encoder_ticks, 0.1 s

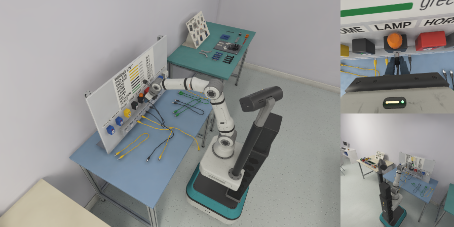R joints -5 17 91 -4 42 7, 687 47 215, 50 0 -87, 0 -100 0, 13. Torso joints 349. Base. Camera -20 948 1254, 34 -60 -72, -87 -49 0
1989,2246,3084,2004,2523,2131,13,349,0,0,2048

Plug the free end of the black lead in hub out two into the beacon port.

1990,2259,3068,2005,2519,2130,0,349,0,0,2048
